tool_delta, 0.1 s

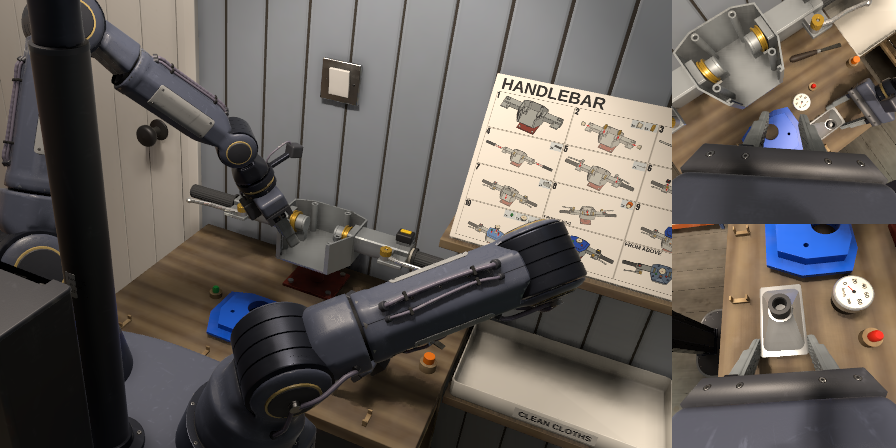R 64 833 896, -56 79 25, 41 0 91, 65. L -38 633 1044, 42 88 21, 44 0 -90, 43. Base. Camera 850, 4 50 86, 100 -9 0

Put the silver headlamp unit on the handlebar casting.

R501500499500500500490 L500500500 B500500500
